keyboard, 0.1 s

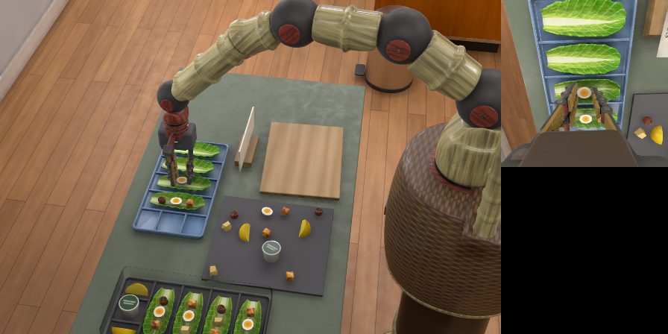R -198 1414 1456, 1 100 0, 99 -1 -16, 29. Base. Camera 2316, 0 69 73, 100 1 0

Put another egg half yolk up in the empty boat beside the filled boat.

> z5
